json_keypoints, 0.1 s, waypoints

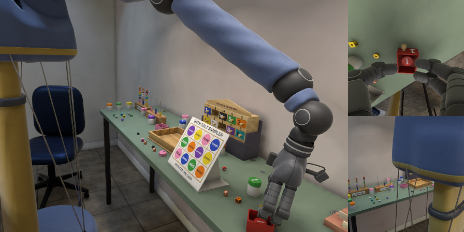R 221 -1138 58, -8 21 -97, -91 -42 -1, 33, tips 0 -28 158, 15 27 160, -15 27 160. Base. Camera -338 -1343 442, 68 68 -26, 72 -70 4
{"arm": {"points": [231.3, -1163.5, 174.8, 245.3, -1126.9, 58.3, 197.3, -1149.0, 57.6], "thumb": [0.0, -28.5, 158.1], "index": [15.2, 26.9, 160.2], "middle": [-15.2, 26.8, 160.1]}, "base": [0.0, 0.0, 0.000]}

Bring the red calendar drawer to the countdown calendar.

{"arm": {"points": [231.2, -1163.1, 173.5, 243.9, -1126.1, 57.0, 196.0, -1149.0, 56.6], "thumb": [0.0, -29.3, 159.1], "index": [15.2, 27.8, 161.1], "middle": [-15.2, 26.7, 159.4]}}
